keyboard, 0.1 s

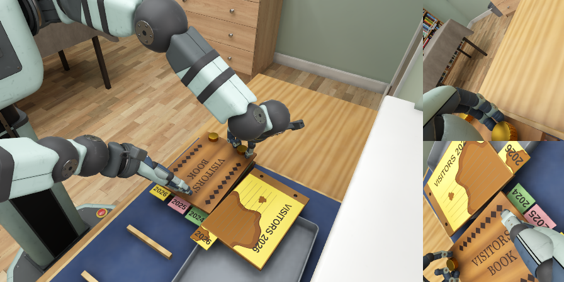R -55 450 435, 71 3 70, 22 94 -26, 25, tips 46 87 62, 22 121 81, 4 128 86, -14 119 85. L 82 527 537, 0 100 1, 49 1 -87, 32, tips 13 -17 105, 20 -62 106, 5 -62 105, -8 -34 55. Base. Camera 595, 0 68 73, 100 -1 0

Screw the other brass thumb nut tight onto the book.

R> z3 L> x1
